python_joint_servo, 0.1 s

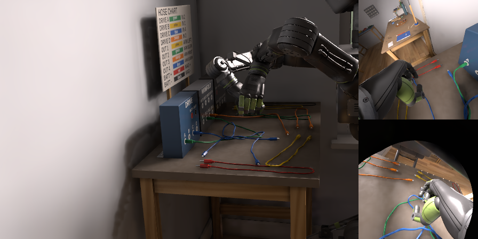R joints 98 -11 -98 47 -45 108 81, 406 75 81, -5 -19 -98, -97 26 0, 13, tips 17 27 106, 18 67 108, 7 43 74, -10 40 66, -22 39 60. L joints 136 45 -125 126 -88 104 -17, 399 284 136, 24 0 -97, 1 -100 0, 9, tips 18 -30 107, 18 -64 108, 7 -43 74, -10 -40 66, -21 -39 59. Torso joints 256. Base. Camera 143 1651 504, 32 -91 -26, -95 -31 -7
right.servo_j([1.706, -0.192, -1.702, 0.822, -0.778, 1.888, 1.422])
right.gripper.move(0.013)
right.move_thumb(0.017, 0.027, 0.106)
right.move_index(0.018, 0.067, 0.108)
right.move_middle(0.007, 0.043, 0.074)
right.move_ring(-0.010, 0.040, 0.066)
right.move_little(-0.022, 0.039, 0.060)
left.servo_j([2.377, 0.788, -2.175, 2.201, -1.542, 1.824, -0.299])
left.gripper.move(0.009)
left.move_thumb(0.018, -0.030, 0.107)
left.move_index(0.018, -0.064, 0.108)
left.move_middle(0.007, -0.043, 0.074)
left.move_ring(-0.010, -0.040, 0.066)
left.move_little(-0.021, -0.039, 0.059)
torso.move(0.256)
base.move(0.000, 0.000, 0.000)

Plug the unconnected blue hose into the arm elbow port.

right.servo_j([1.672, -0.352, -1.731, 0.506, -0.818, 1.969, 1.305])
right.move_little(-0.021, 0.039, 0.060)
left.servo_j([2.377, 0.786, -2.174, 2.201, -1.540, 1.824, -0.297])
left.move_thumb(0.017, -0.029, 0.106)
left.move_index(0.017, -0.064, 0.108)
left.move_middle(0.006, -0.044, 0.073)
